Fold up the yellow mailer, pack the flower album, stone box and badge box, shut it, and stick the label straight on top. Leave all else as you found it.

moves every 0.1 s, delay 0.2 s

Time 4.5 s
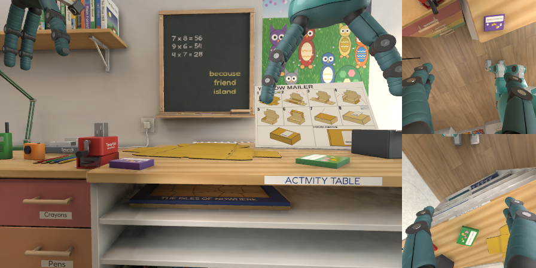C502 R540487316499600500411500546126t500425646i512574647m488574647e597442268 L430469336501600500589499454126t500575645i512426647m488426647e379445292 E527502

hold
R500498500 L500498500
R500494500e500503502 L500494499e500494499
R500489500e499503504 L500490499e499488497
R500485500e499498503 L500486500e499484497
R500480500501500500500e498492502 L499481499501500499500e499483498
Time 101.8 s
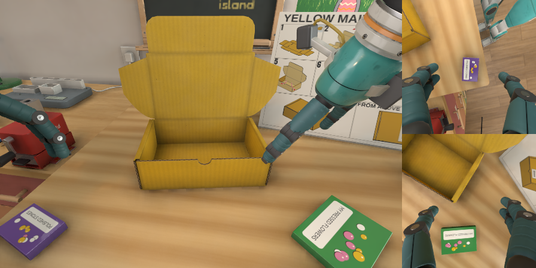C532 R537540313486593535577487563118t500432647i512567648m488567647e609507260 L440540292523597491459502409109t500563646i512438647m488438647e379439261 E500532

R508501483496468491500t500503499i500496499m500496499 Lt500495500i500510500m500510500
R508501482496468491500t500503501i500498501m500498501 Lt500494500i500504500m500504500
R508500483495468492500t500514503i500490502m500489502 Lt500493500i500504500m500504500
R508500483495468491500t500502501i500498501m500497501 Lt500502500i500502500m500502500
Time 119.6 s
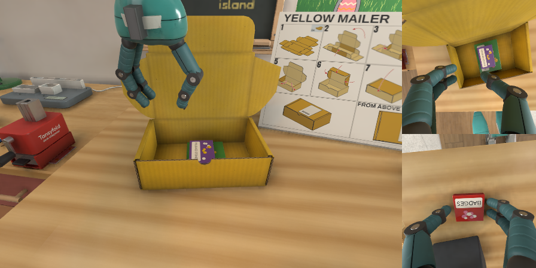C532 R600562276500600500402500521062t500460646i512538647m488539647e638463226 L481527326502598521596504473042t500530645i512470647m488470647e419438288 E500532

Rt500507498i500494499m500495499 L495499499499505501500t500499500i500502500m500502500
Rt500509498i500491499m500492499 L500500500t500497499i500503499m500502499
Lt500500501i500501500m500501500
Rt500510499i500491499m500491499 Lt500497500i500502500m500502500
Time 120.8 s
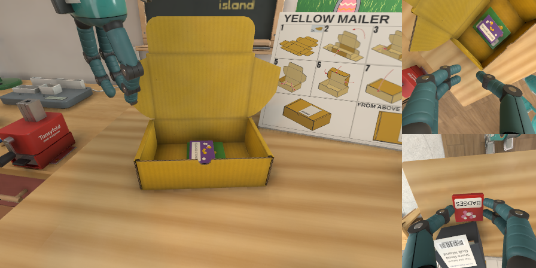C532 R599546276500600500402500520050t500465645i512533647m488533647e637453223 L467522321504599512568506427026t500521645i512478646m488478646e406437282 E500532

R464486523500496500500 L478492495497524503500t500501500i500499500
R457497527500497500500e495551544 L478492495496524502500
R455500529500497500500e488548549 L478492495496524503500e487497490
R455500529500497500500 L479493495497522503500
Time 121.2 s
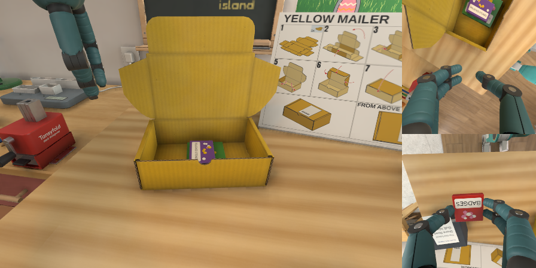C532 R587536283500600500401500514050t500465645i512533647m488533647e637456228 L458519319503600506539504408025t500521645i512479647m488479646e399437278 E500532

R456500528501497500500 L484492496498518502500
R455502527500496500500 L489498496498512501500
R455500528500496500500 L495498499499506501500
R456500528501497500500
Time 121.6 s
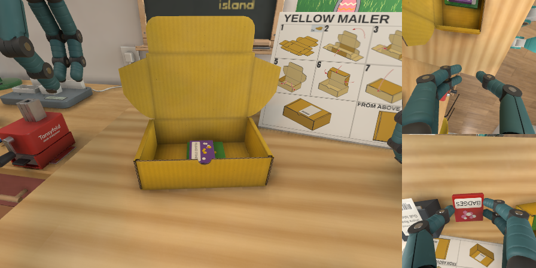C532 R567536296500600499400500509050t500465645i512533647m488533647e629475249 L450516316501600501510501400026t500522645i512479646m488479646e393436274 E500532

R456501527501497500500
R456500527501497500500
R455500528500497500500
R456500528500497500500
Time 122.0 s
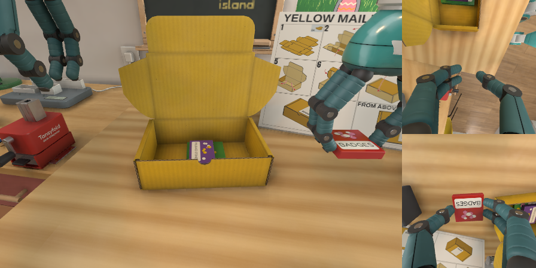C532 R548536307501600499400501504050t500465645i512533647m488533647e614484268 L449516316500600500507500400026t500522645i512479646m488479646e393436273 E500532

R455500528501496501500
R455500526501497501500
R454503524501497500500
R452506520501498500500
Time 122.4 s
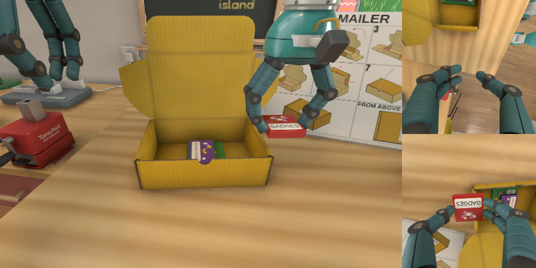C532 R528536320500600499400500499050t500465645i512533647m488533647e595486281 L449516316500600500507500400026t500522645i512479646m488479646e393436273 E500532

R451509514
R455510510
R462510506
R475507504
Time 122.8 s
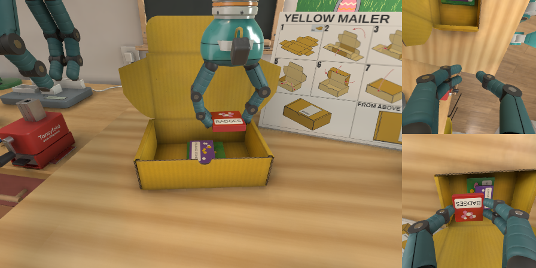C532 R508539327501600499400501497050t500465645i512533647m488533647e574487289 L449516316500600500507500400026t500522645i512479646m488479646e393436273 E500532

R489503502
hold
hold
hold
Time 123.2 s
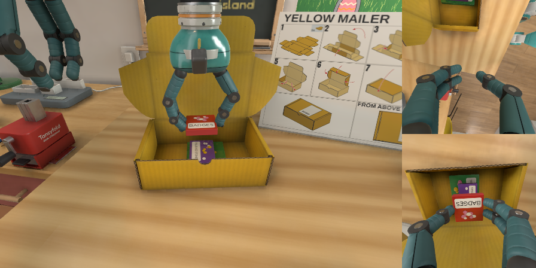C532 R499541329501600500400501497050t500465645i512533647m488533647e563487290 L449516316500600500507500400026t500522645i512479646m488479646e393436273 E500532

R500509499
R500519499
R501525500
R500526500
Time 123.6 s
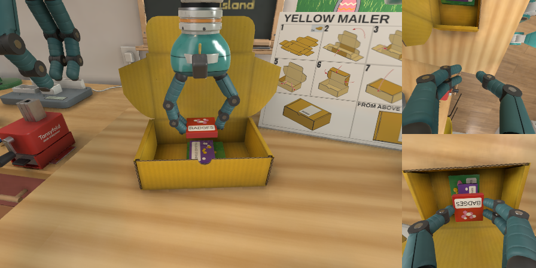C532 R499544328500600500400500497050t500465645i512533647m488533647e563488290 L449516316500600500507500400026t500522645i512479646m488479646e393436273 E500532

R500521500500499500500e498506498 L500500500
R500512500
R500506501
R500505500t500508499i500494499m500494499
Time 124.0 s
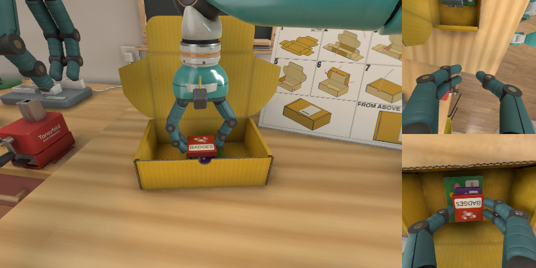C532 R499554328501600500400501496050t500465645i512533647m488533647e562493288 L449516316500600501507500400026t500522645i512479646m488479646e393436273 E500532

R500503500t500503500i500498500m500498500
Rt500499500i500501500m500501500
Rt500498500i500502500m500502500
Rt500497500i500504500m500504500
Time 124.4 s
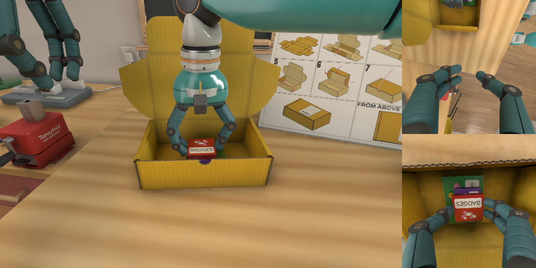C532 R499555329500600500400500496051t500465646i512533647m488533647e562493288 L449516316500600501507501400026t500522645i512479646m488479646e393436273 E500532

R500500500t500496500i500504500m500504500
Rt500493500i500508500m500508500
Ri500507500
hold
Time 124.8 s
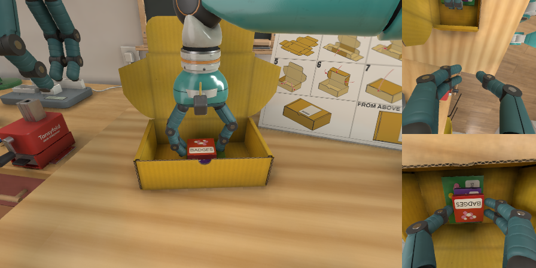C532 R499555328500600500400500496059t500461646i512537647m488537647e562493288 L449516316500600500507500400026t500522645i512479646m488479646e393436273 E500532

hold
hold
R500499500
R500498500
R500498500
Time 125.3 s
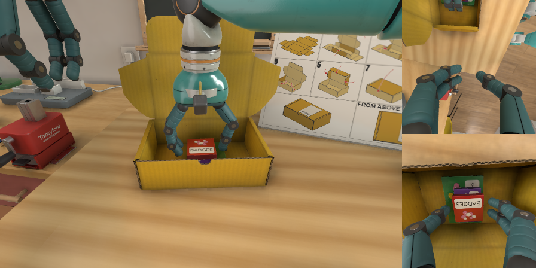C532 R499555328500600500400500496069t500456646i512543647m488542647e562493288 L449516316500600500507500400026t500522645i512479646m488479646e393436273 E500532

hold
hold
R501486499500499500500t500504500i500496500m500496500 L510497509
R501470499500496500500t500512500i500488500m500488500 L521492518
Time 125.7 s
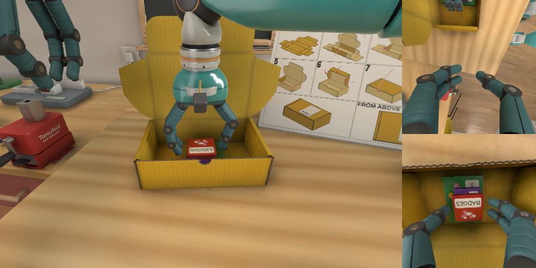C532 R499555328500600500400500496070t500456646i512543647m488543647e562493288 L449516316500600500507500400026t500522645i512479646m488479646e393436273 E500532

R504457499500491500500t500512500i500488500m500488500 L531488527
R510452497499486500500t500512500i500488500m500488500 L534487533
R520456497499477500500t500512500i500488500m500488500 L528490540e540503522
R529465498499470500500t500502499i500498499m500498499 L519494545500500500500e538507519
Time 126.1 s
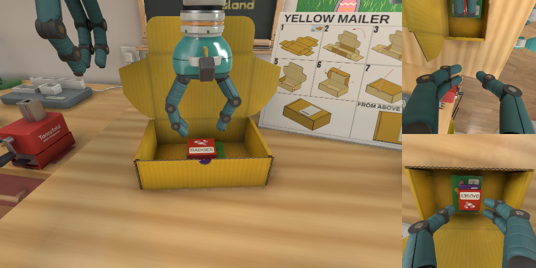C532 R500541328500600500401500487049t500466646i512533647m488533647e564488290 L458512325500600500507500400026t500522645i512479646m488479646e401436279 E500532

R534474498499467500500t500506499i500495499m500495499 L510498542e533511516
R535477498500466500500t500502500i500498500m500499500 L505499534
R534480498499466499500t500505500i500496500m500496500 L502500519
R535481498499466499500t500507498i500495499m500495499 L500501506
